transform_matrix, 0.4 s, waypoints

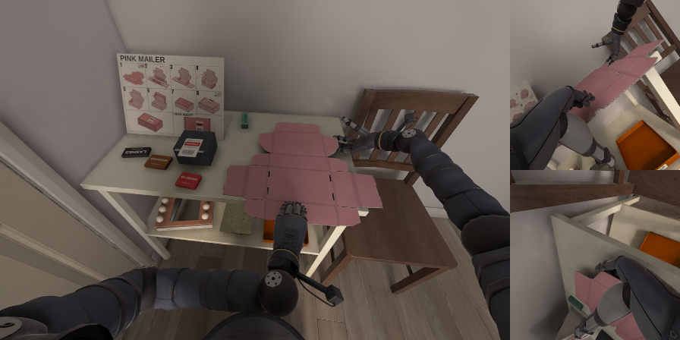R 767 -241 839, 49 86 12, 32 -5 -95, 96, tips 15 -12 123, 21 106 124, 4 107 125, -13 107 122, -28 104 102. L 402 -81 751, 53 -11 -84, -82 18 -54, 96, tips 15 12 123, 22 -106 124, 4 -102 126, -13 -107 122, -28 -104 102. Base. Head 6 47. Camera 129 7 1272, 68 7 -73, 10 -99 0
right matrix: 0.810 0.319 0.492 0.767 -0.503 -0.054 0.863 -0.241 0.302 -0.946 0.117 0.839; gripper: 0.096; thumb: 0.015 -0.012 0.123; index: 0.021 0.106 0.124; middle: 0.004 0.107 0.125; ring: -0.013 0.107 0.122; little: -0.028 0.104 0.102
left matrix: -0.212 -0.820 0.532 0.402 -0.977 0.181 -0.111 -0.081 -0.005 -0.543 -0.839 0.751; gripper: 0.096; thumb: 0.015 0.012 0.123; index: 0.022 -0.106 0.124; middle: 0.004 -0.102 0.126; ring: -0.013 -0.107 0.122; little: -0.028 -0.104 0.102
base: 0.000 0.000 0.000
head: 0.103 0.820

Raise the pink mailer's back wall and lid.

right matrix: 0.810 0.318 0.492 0.767 -0.503 -0.055 0.863 -0.241 0.302 -0.946 0.115 0.838; middle: 0.005 0.107 0.125
left matrix: -0.211 -0.698 0.684 0.458 -0.978 0.154 -0.144 -0.082 -0.004 -0.699 -0.715 0.732; index: 0.022 -0.105 0.124; middle: 0.004 -0.106 0.125
head: 0.102 0.820
